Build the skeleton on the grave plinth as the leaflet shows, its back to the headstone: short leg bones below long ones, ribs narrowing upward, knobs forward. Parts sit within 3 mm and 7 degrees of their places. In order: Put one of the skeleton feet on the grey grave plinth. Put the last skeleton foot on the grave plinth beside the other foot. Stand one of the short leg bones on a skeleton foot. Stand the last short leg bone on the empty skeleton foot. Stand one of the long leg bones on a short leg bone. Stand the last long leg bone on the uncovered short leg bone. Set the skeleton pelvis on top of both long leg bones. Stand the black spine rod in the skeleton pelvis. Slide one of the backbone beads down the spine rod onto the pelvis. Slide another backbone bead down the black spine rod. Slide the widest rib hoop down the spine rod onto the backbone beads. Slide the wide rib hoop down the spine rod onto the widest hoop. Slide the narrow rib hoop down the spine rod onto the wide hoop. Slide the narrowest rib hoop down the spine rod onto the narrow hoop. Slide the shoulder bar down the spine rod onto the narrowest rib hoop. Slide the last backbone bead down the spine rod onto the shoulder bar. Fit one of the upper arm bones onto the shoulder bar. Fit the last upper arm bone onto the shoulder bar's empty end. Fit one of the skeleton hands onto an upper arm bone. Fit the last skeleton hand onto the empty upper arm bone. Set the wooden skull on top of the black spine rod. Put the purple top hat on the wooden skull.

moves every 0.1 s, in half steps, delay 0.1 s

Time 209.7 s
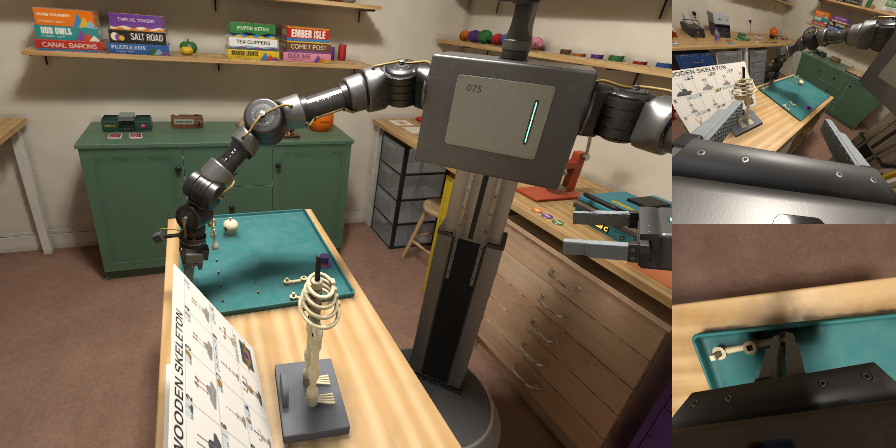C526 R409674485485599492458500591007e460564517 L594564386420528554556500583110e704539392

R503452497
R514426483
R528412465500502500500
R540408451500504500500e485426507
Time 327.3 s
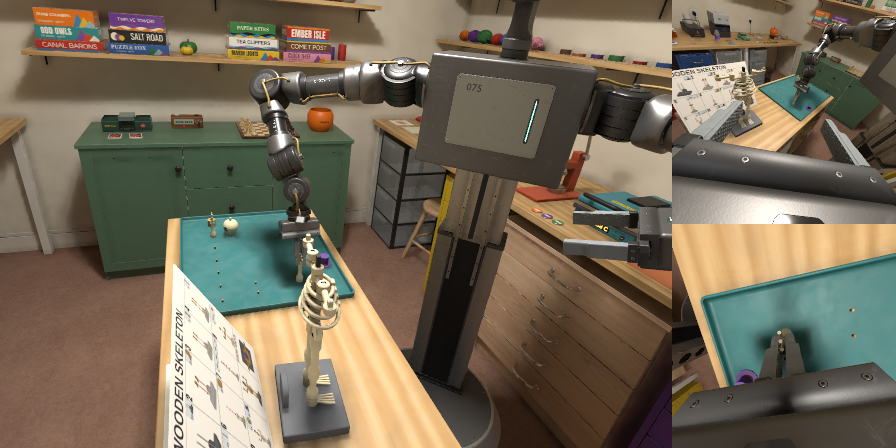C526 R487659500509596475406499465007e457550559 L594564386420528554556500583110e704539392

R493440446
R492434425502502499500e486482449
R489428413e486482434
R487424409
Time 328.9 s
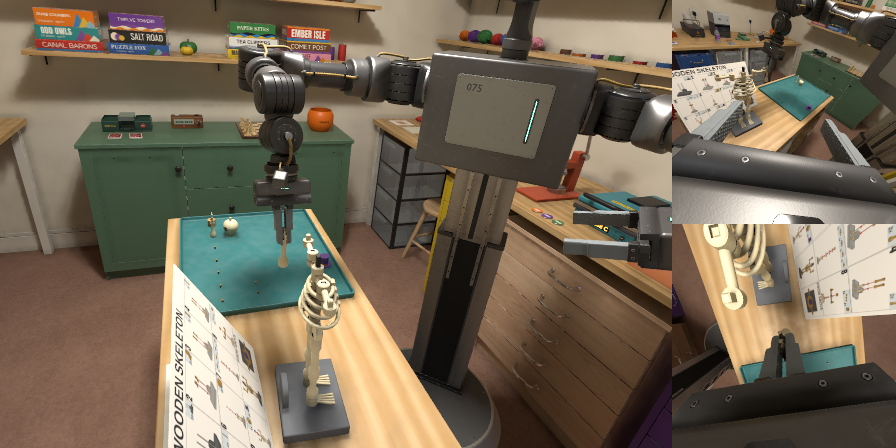C526 R481605433507597477405500469007e458528506 L594564386420528554556500583110e704539392

R508460396500502500500e552458406
R511460394501504502500e562458404
R518454395
R527450400501504502500
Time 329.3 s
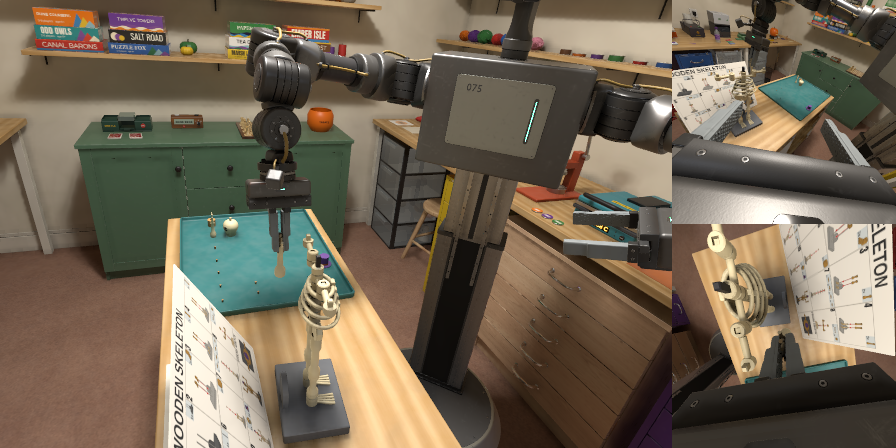C526 R482596411507597478404500471007e469519486 L594564386420528554556500583110e704539392

R540446409501504502500e586462413
R550442416501506502500e594456420
R559438427501506502500e598456430
R565438435501506502500e602458439
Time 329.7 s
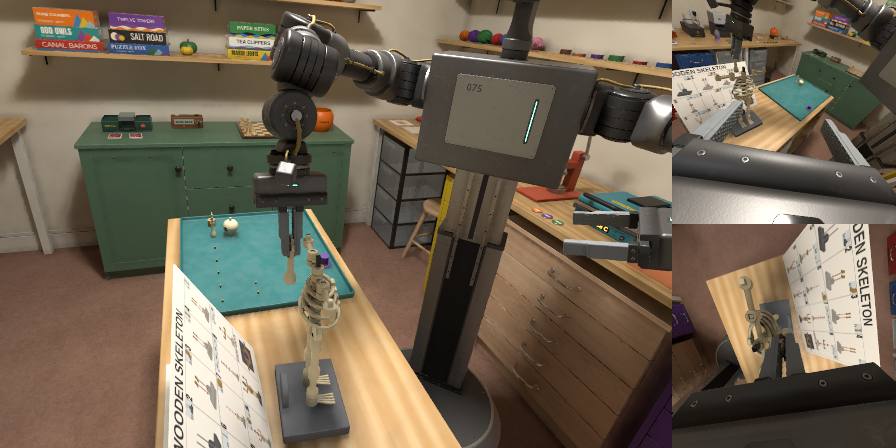C526 R490585391506598479404500474007e487511467 L594564386420528554556500583110e704539392

R562448443501504502500e599470447
R555464451503504501500
R534492469
R518512485500502500500
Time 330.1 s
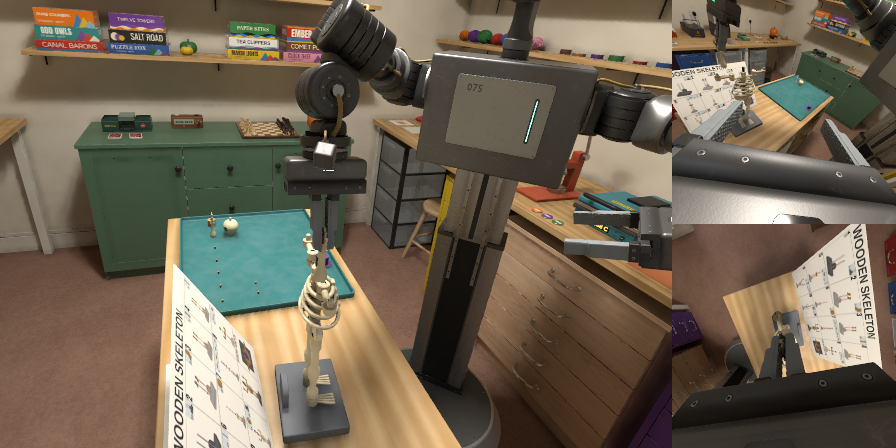C526 R503574379504598480403500477007e508505455 L594564386420527554556500583110e704539392

R503518497
R498510501
hold
hold
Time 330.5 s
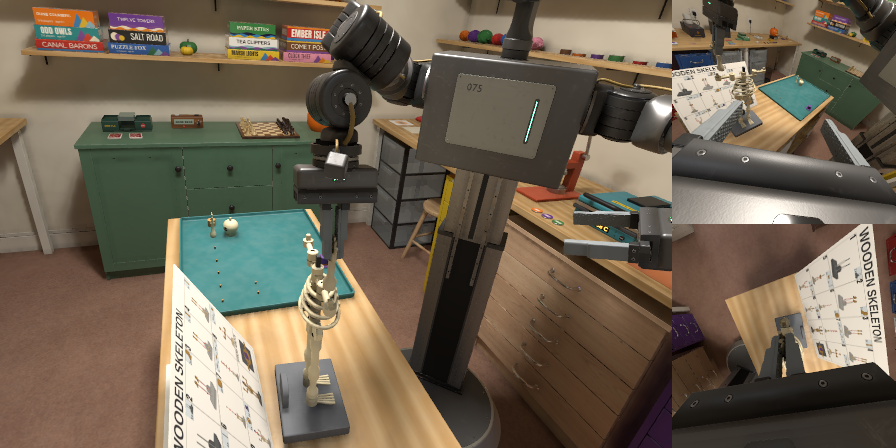C526 R505577377504598480402500478007e511507453 L594564386420528554556500583110e704539392

R504500498
hold
hold
hold
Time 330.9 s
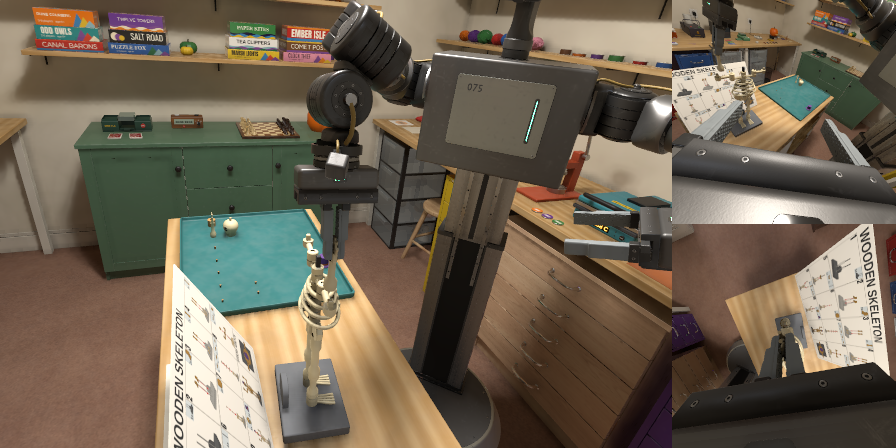C526 R505577377504598480402500478007e511508453 L594564386420527554556500583110e704539392

hold
hold
R502502486
R503506472
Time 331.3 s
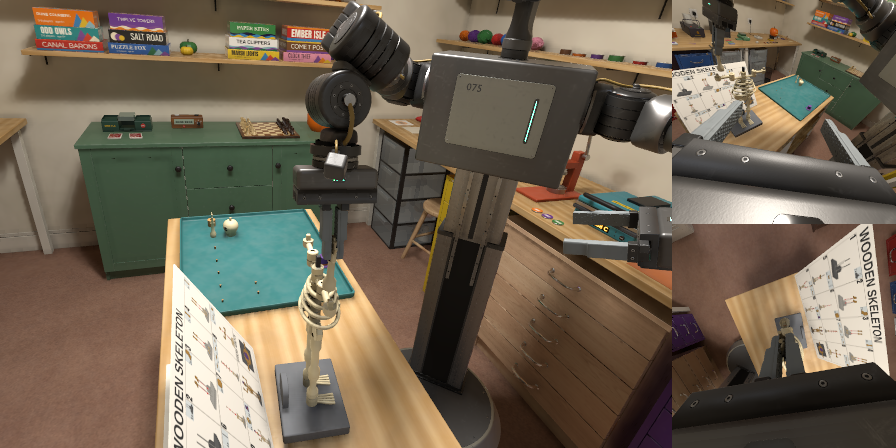C526 R505577377504598480402500478007e511508453 L594564386420528554556500583110e704539392

R506512473
R504516485500500500500
R500518496
R496516502
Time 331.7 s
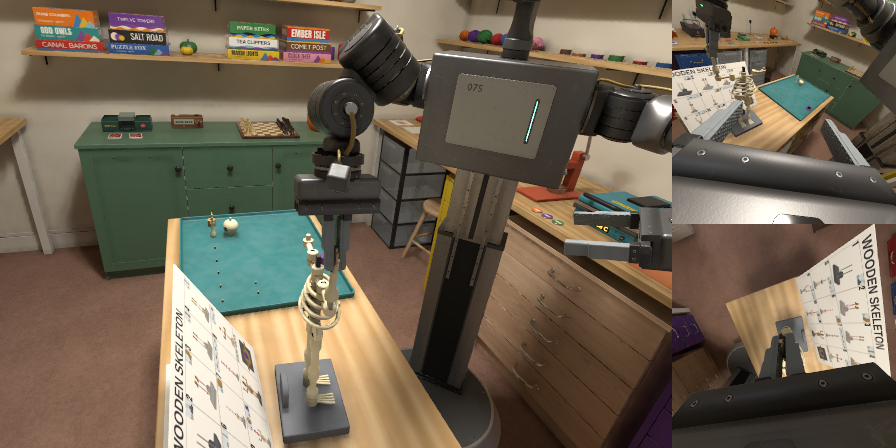C526 R506579372504598480403500478007e519512448 L594564386420527554556500583110e704539392

R497514503
R498512501
R502508499
hold
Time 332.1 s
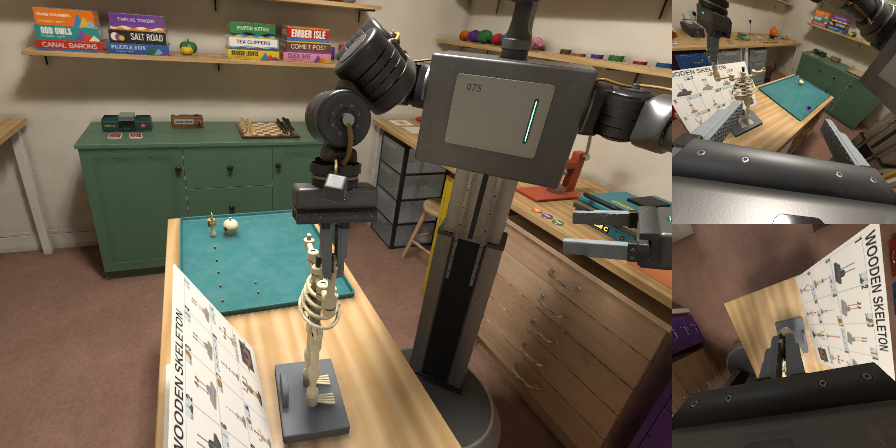C526 R505582373505598480402500478007e518514448 L594564386420528554556500583110e704539392

hold
hold
hold
hold
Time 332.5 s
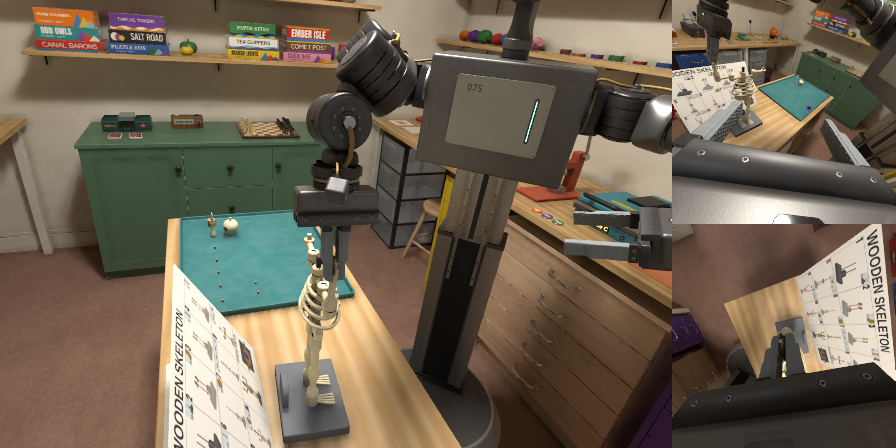C526 R506583372505598480402500478007e518514448 L594564386420527554556500583110e704539392

R500500500
R500500500500500500510
R500500500500500500508
hold
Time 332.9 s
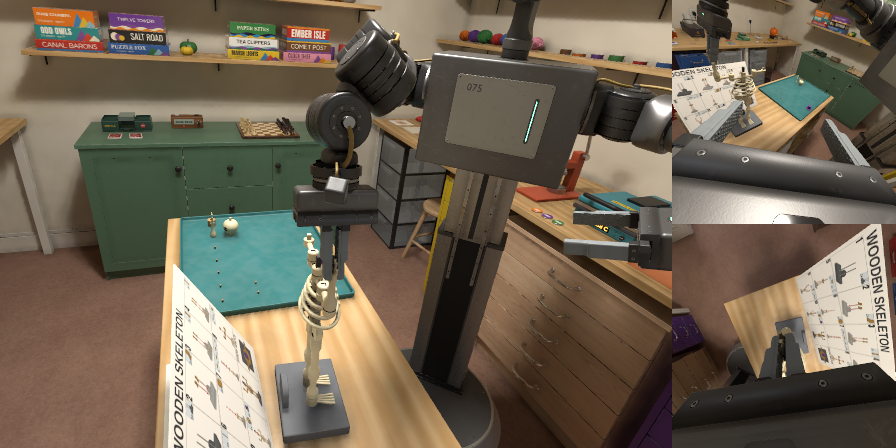C526 R506583372505598480402500478007e518514448 L594564386420527554556500583110e704539392

hold
R500496500
R500476500
R499454503
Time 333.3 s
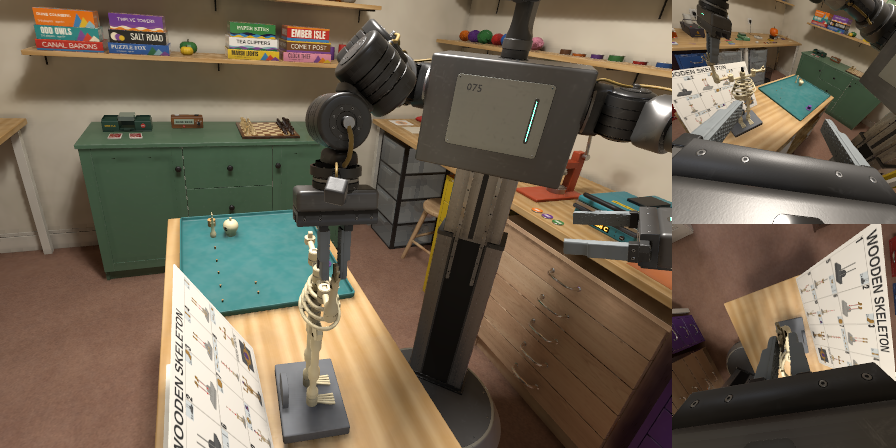C526 R506583372505598480402500478015e518514448 L594564386420528554556500583110e704539392

R491438519
R480444542502500499500e447440539
R463478569e396446562
R453516589503498501500
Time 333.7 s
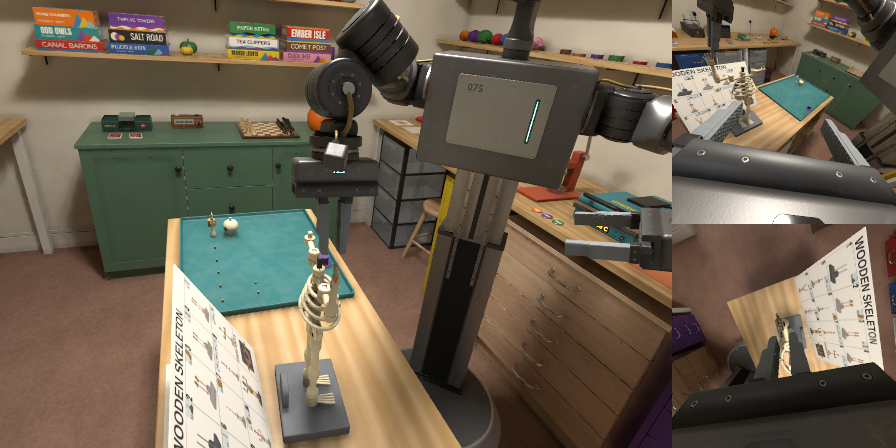C526 R504572376504598480402500478015e515506452 L595564386420527554556500583110e704539392

R447536596503496501500
R448540598504496500507
R452540598
R454538598
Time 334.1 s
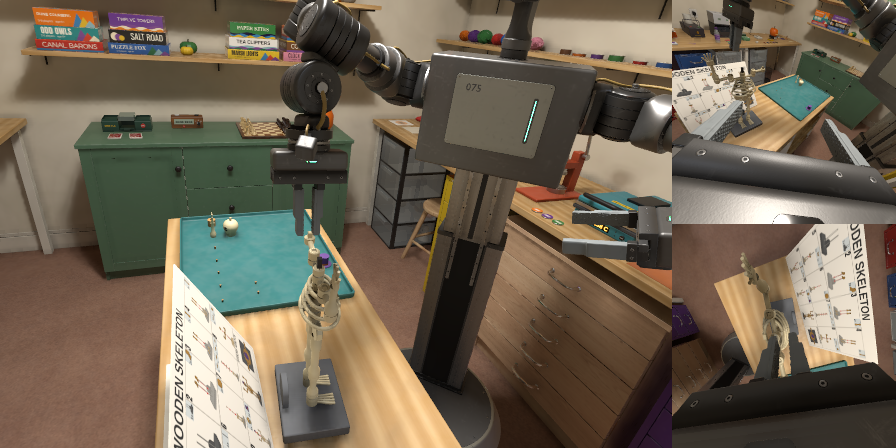C526 R494577395504598482403499476015e489503469 L594564386420528554556500583110e704539392

R452538598504498500500
R450540597
R449540596504498500500
R451540595504498500500
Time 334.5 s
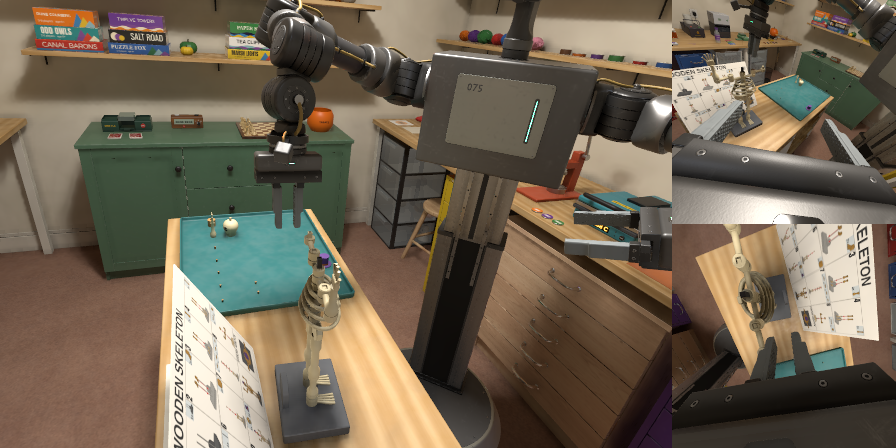C526 R484585415503599484403499475022e473506486 L594564386420527554556500583110e704539392

R451538597504498500500
R451538597
R451538597503498501500
R450540597504498500500e469520582
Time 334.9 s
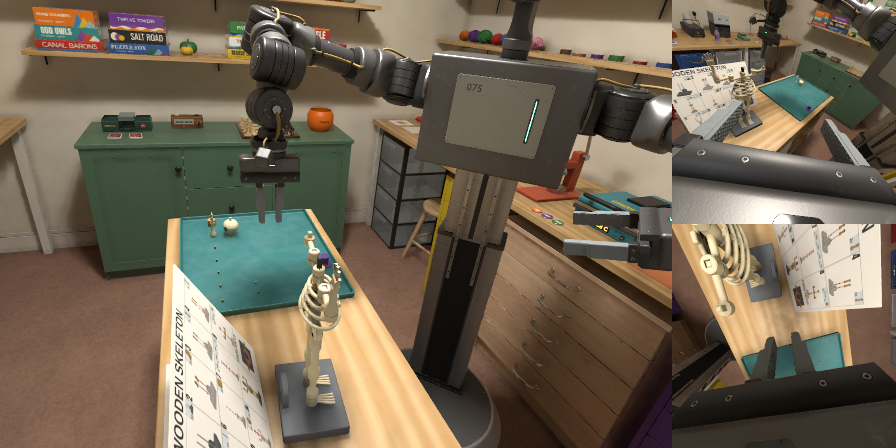C526 R473593435503599486403500474022e462511503 L594564386420527554556500583110e704539392

R450540597504498500500
R451538595504498500500
R452538594
R451538597503498501500
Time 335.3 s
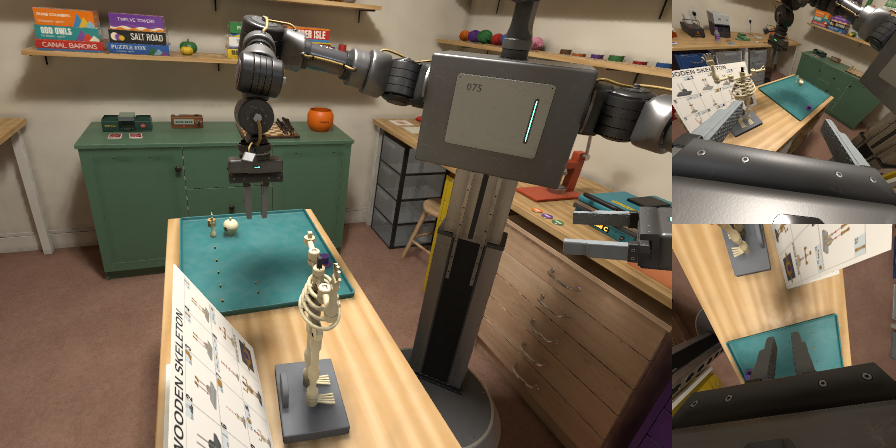C526 R463602455503599489404500472022e456516521 L594564386420528554556500583110e704539392

R451538597503498501500
R450540597503498501500
R449540596504498500500
R451538595504498500500
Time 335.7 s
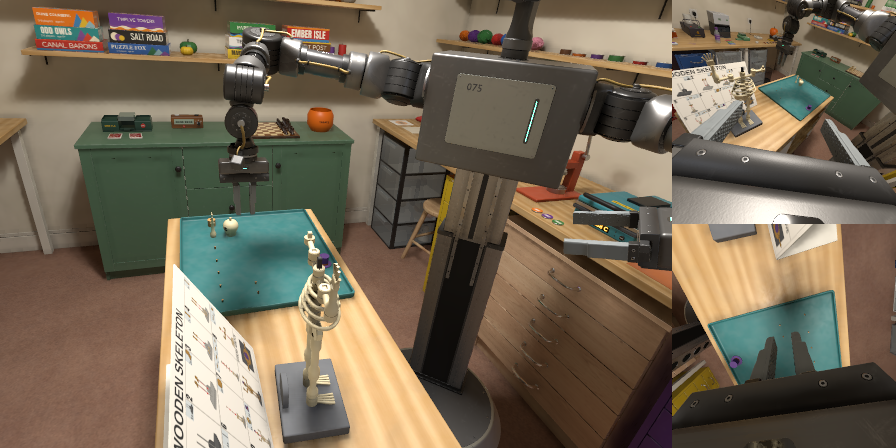C526 R453610475503599490404500471022e454523540 L594564386420528554556500583110e704539392

R451538595503498503500
R451540597503498503500
R451540597503498501500
R450538597503498501500
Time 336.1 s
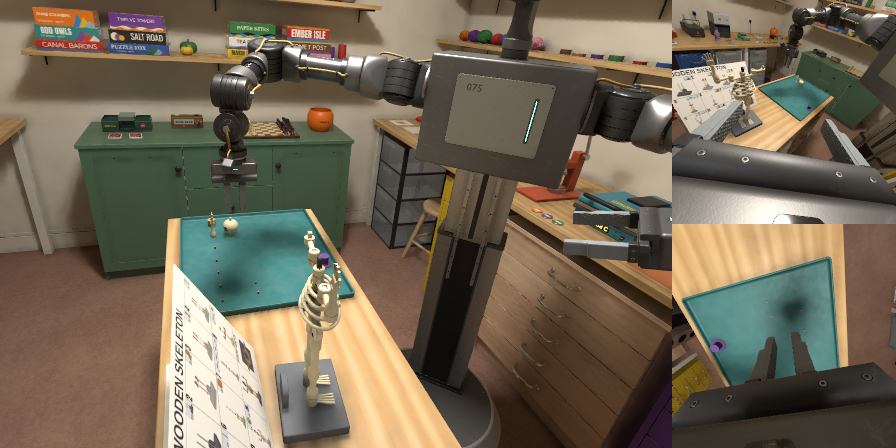C526 R442618495502600493405500469022e455530555 L594564386420527554556500583110e704539392

R449538596503498501500
R451538595503498503500
R452538594503498503500
R451540597
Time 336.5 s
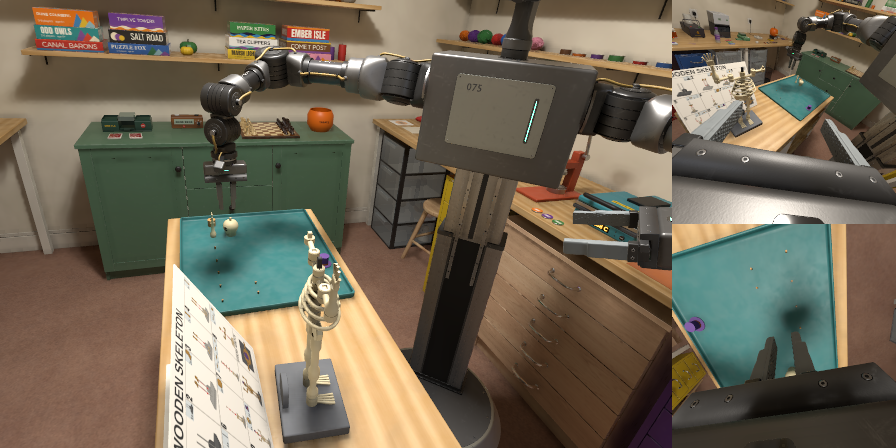C526 R432626514502600494405500468022e458535568 L594564386420528554556500583110e704539392

R449538596503498501500
R450538597505498502500
R451538595
R451540595503498503500
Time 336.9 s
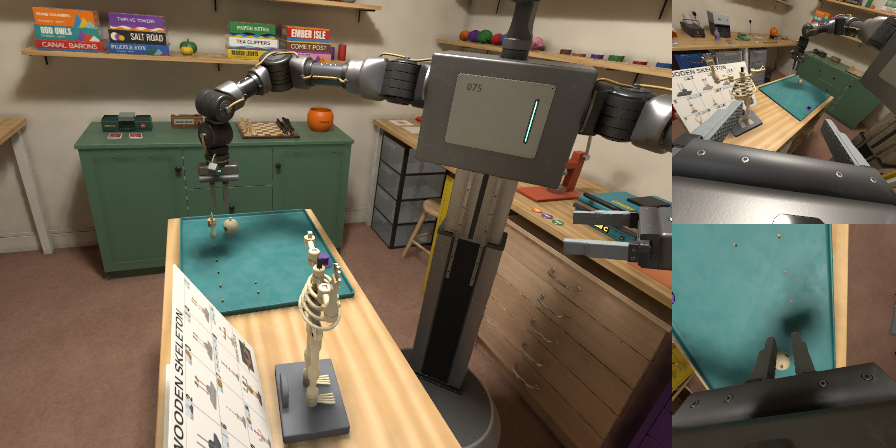C526 R422634535502600497406500467022e461538574 L594564386420528554556500583110e704539392

R449540596
R452538592503498501500
R459542580503498501500
R466546561
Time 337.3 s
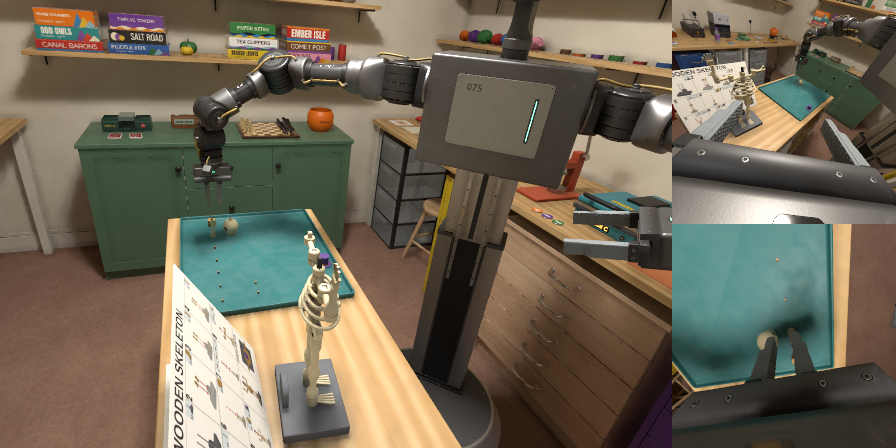C526 R412643554501600499406501465022e460539572 L594564386420528554556500583110e704539392

R479540536e495522474
R491532515501500502500e498522486
R499520503e502516495
R501508502
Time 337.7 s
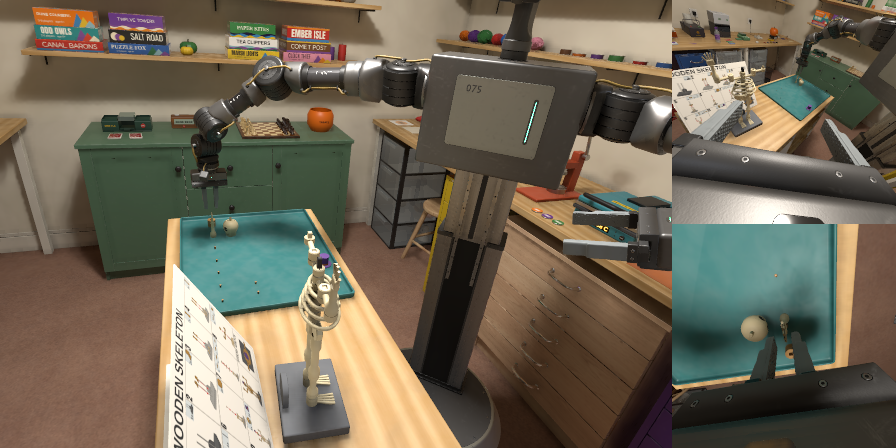C526 R407651563501600500406501465022e458543566 L594564386420528554556499583110e704539392

hold
R501502497
hold
R500500500
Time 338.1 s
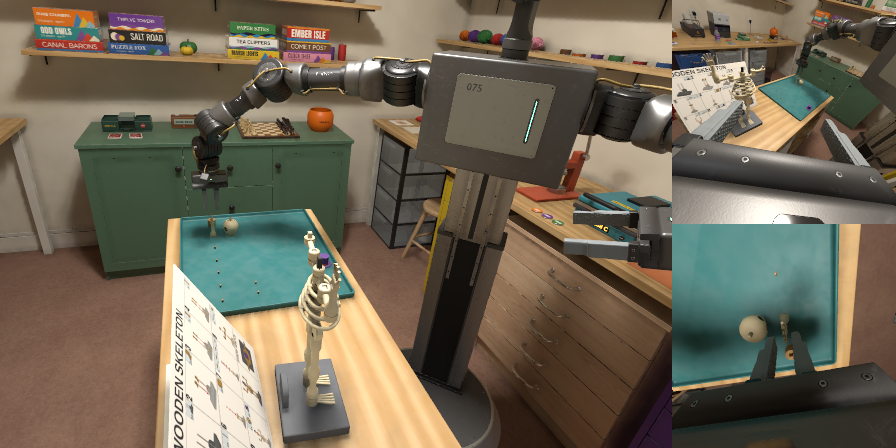C526 R407652563500600500406500465022e458544566 L594564386420528554556500583110e704539392

hold
hold
hold
R500518500
R500536500501502502500
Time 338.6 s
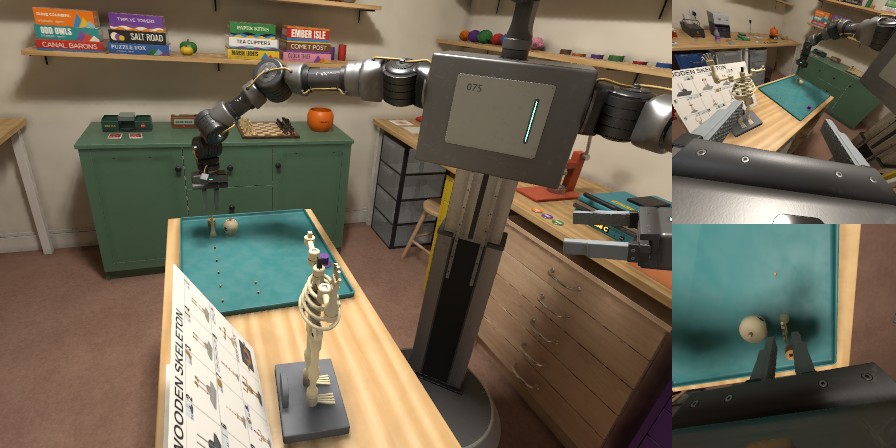C526 R407652563500600500406500465022e458544566 L594564386420528554556500583110e704539392

R498548501
R499546503
R501538502
R502524499
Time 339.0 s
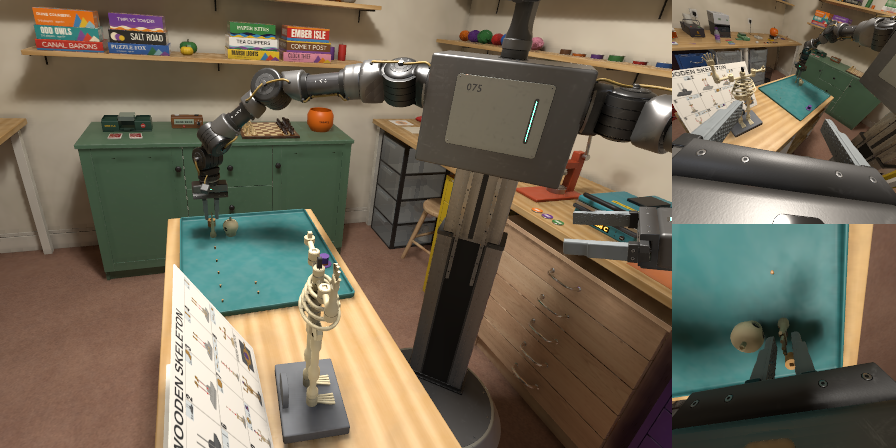C526 R406662564500600500406500466022e458550562 L594564386420528554556500583110e704539392

R502510499
hold
R500500500500500500500
R498500501500500500478
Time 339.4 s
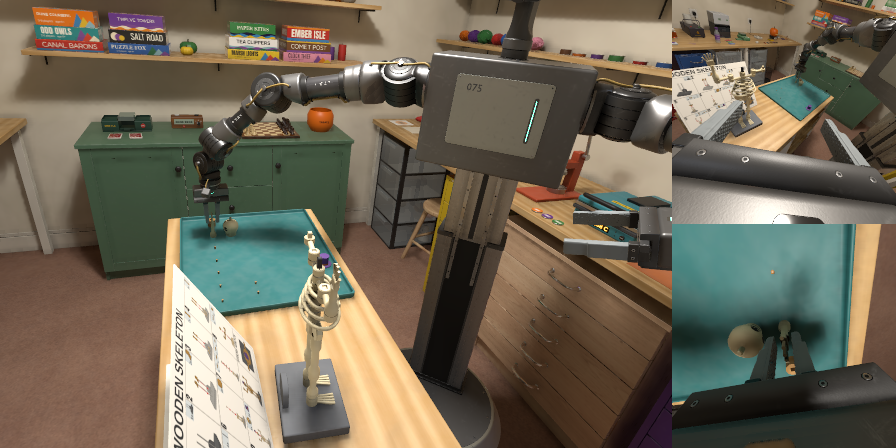C526 R407664564500600500406500466022e458553560 L594564386420528554556500583110e704539392

hold
hold
hold
hold
hold
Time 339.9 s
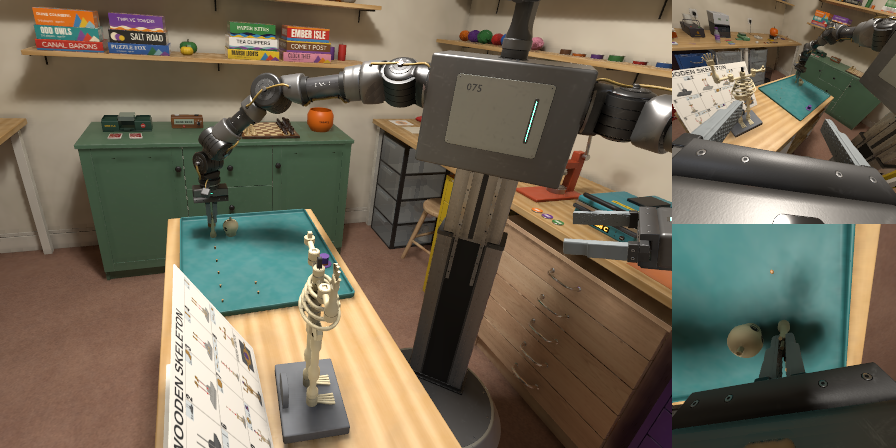C526 R407664564500600500406500466007e458553560 L594564386420528554556500583110e704539392

R500474500
R501450497
R512446488
R526460471
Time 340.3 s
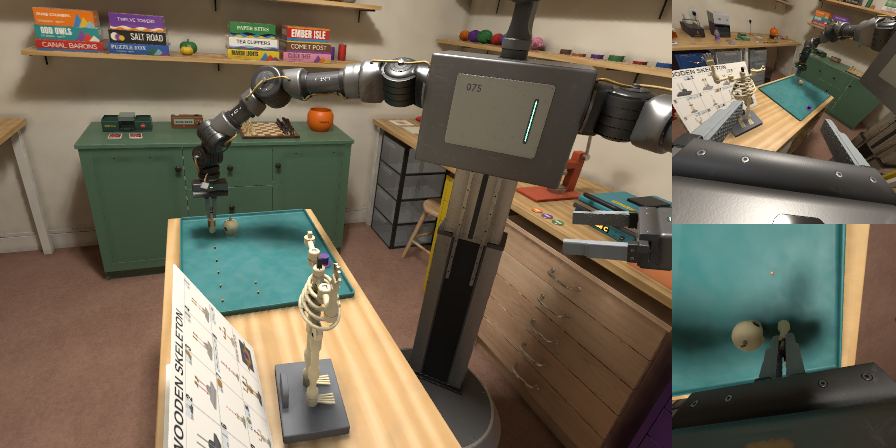C526 R407658563499600500406499466007e458548563 L594564386420528554556500583110e704539392

R544470447
R558474425499502498500
R568474417
R570476416500504500500
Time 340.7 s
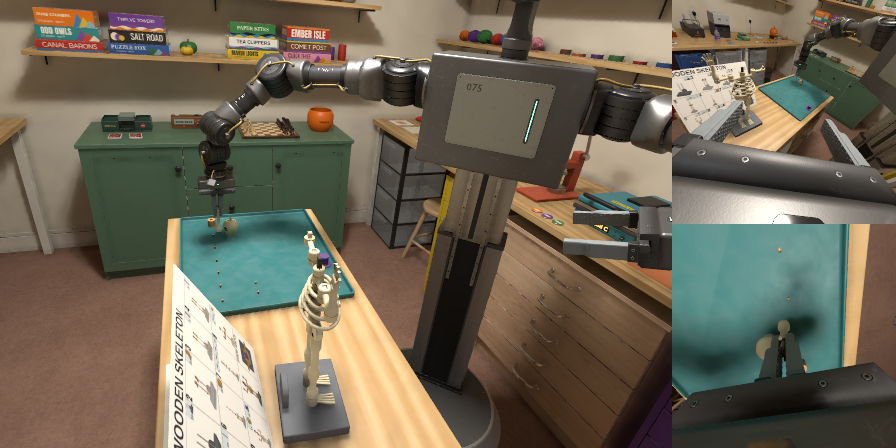C526 R416652551499600500406499466007e460541570 L594564386420528554556500583110e704539392

R568476417
R569476414
R569474414501502497500
R569476414
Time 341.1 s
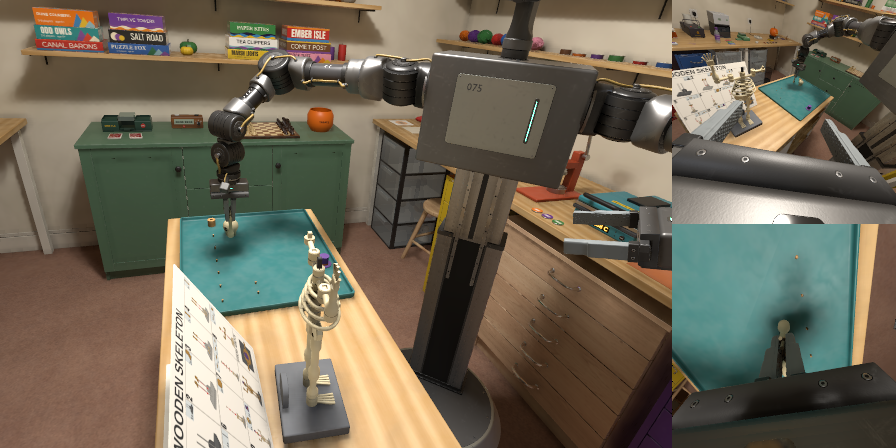C526 R431646534499600500405499468007e461539573 L594564386420528554556500583110e704539392

R567474415499502498500
R566470413
R562466415500502500500
R561462417500504500500e482496445
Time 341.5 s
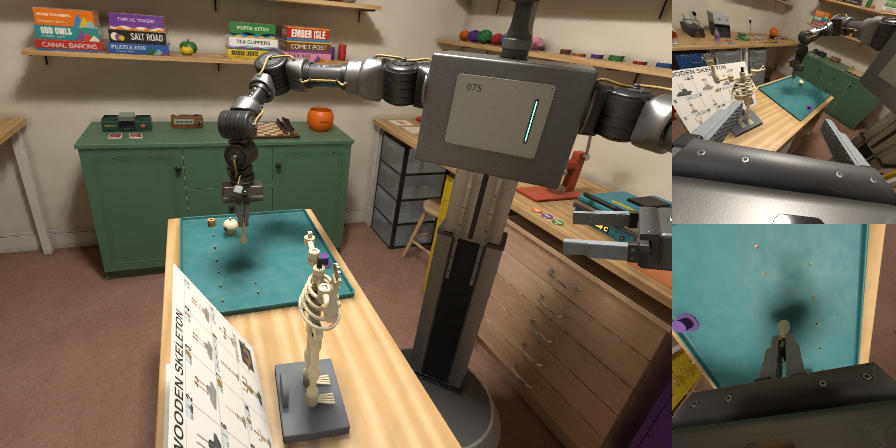C526 R444640516499600500405499469007e458539567 L594564386420528554556500583110e704539392

R561458416e481490438
R556456415499502498500
R554452416501502497500
R554448416
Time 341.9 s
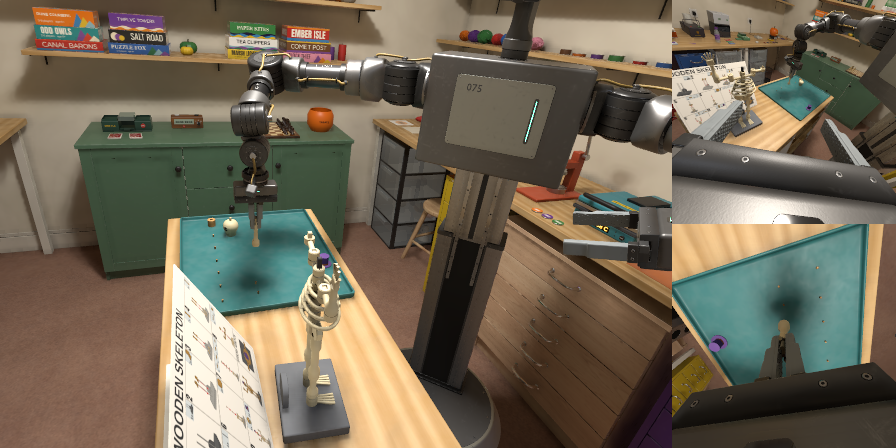C526 R456632499499600500404499471007e455538556 L594564386420528554556500583110e704539392

R552446415500502500500
R548444417500502500500e495460412 Le500498500
R546440418500502500500e500438408
R543434419500502500500e508422406
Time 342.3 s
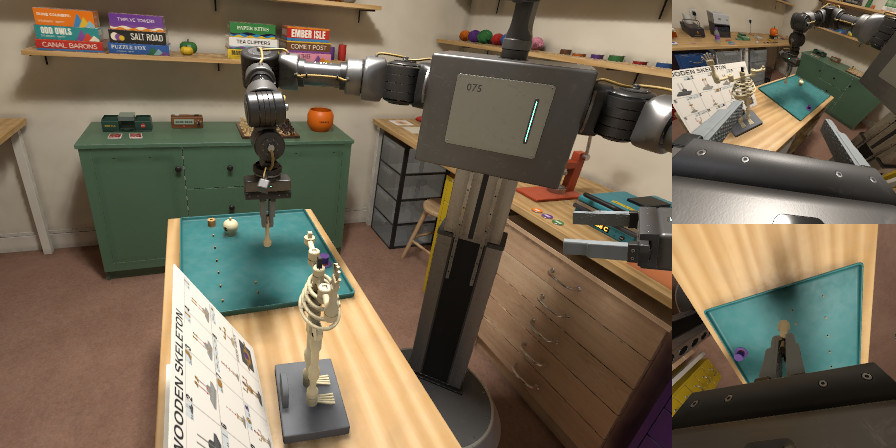C526 R467620481500600500404500473007e453534539 L594564386420528554556500583110e704539392

R542434422e515428412
R539430421500502500500e520430418
R536430424e526434422
R533426423500502500500e531434427
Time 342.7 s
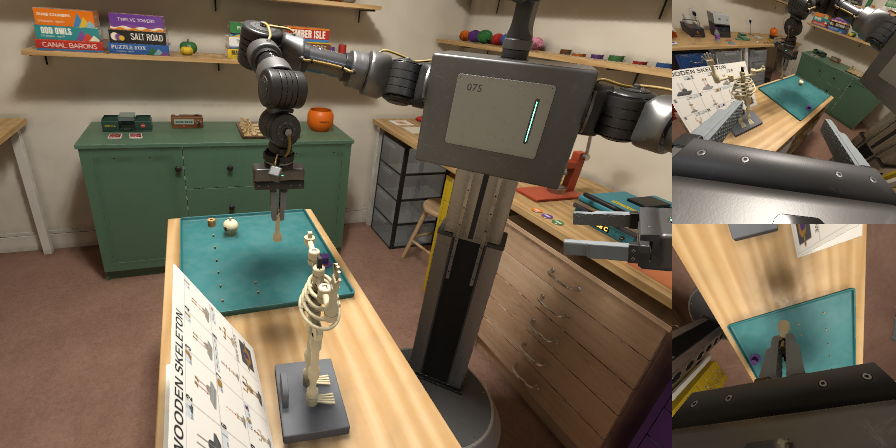C526 R475606465499600500403499474007e456519520 L594564386420528554556500583110e704539392

R533426423499502498500e538430433
R533426423499502498500e543432435
R532426426500502500500
R533426423500502500500e551442438
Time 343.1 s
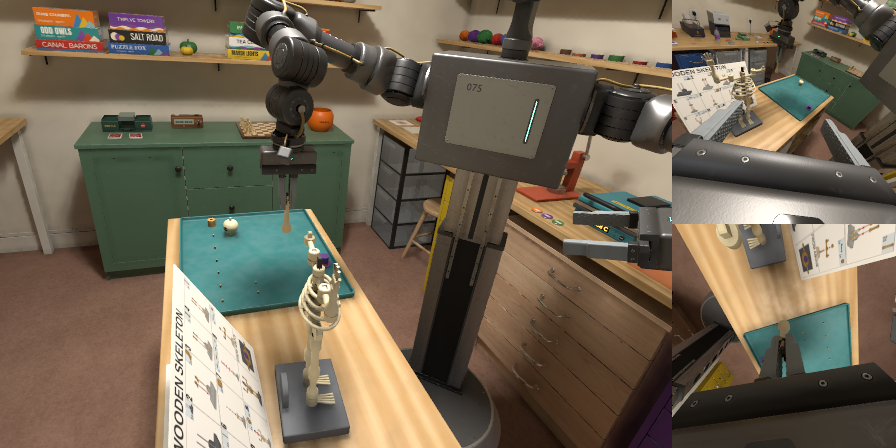C526 R482591449500600500403500476007e463504506 L594564386420528554556500583110e704539392

R532428426500502500500e558438439
R532428426500502500500
R530440431
R527458439500502500500
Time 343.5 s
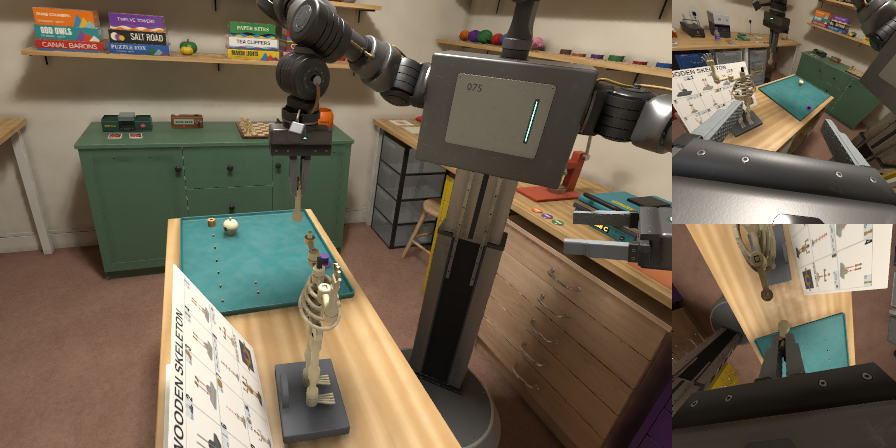C526 R489576433500600500403500477007e474492493 L594564386420528554556500583110e704539392

R515488460
R507510481
R500516496
R499510498
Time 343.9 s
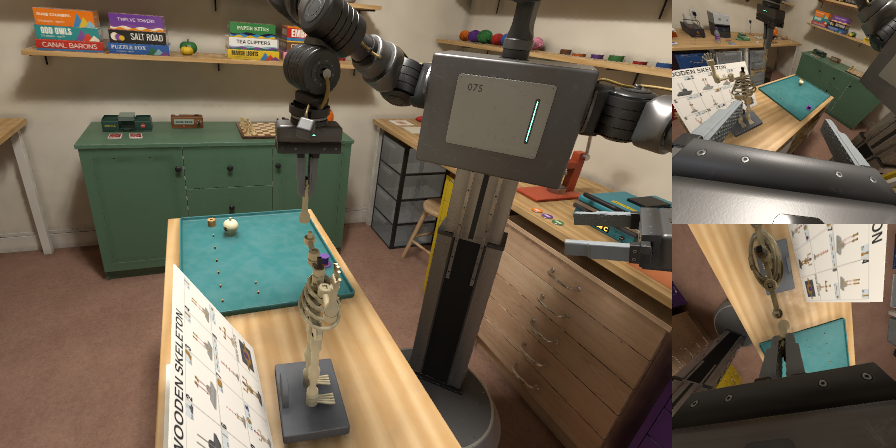C526 R492574426500600501402500478007e481491486 L594564386420527554556500583110e704539392

R500504500
hold
hold
hold
